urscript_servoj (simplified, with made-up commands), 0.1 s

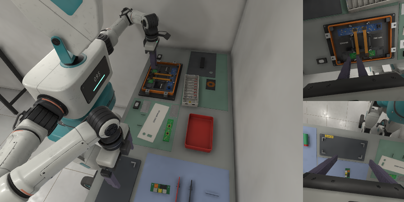R joints 133 63 -111 124 -65 94 -123, 343 -262 906, 1 0 -100, -3 100 0, 128. L joints 98 90 -77 136 -75 105 49, 277 352 864, 0 1 -100, 3 -100 -1, 22. Torso joints 210. Base. Camera 545 -468 1519, -23 62 -75, 96 28 -6
right: servoj([2.3133, 1.0983, -1.9400, 2.1712, -1.1377, 1.6344, -2.1453])
right: rq_move(0)
left: servoj([1.7070, 1.5684, -1.3372, 2.3700, -1.3064, 1.8323, 0.8624])
left: rq_move(212)
set_torso([0.210])
set_base([0.000, 0.000, 0.0000])

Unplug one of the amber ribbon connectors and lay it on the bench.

right: servoj([2.3134, 1.0992, -1.9399, 2.1714, -1.1374, 1.6341, -2.1459])
left: servoj([1.6604, 1.5278, -1.3656, 2.4100, -1.3452, 1.7632, 0.9333])
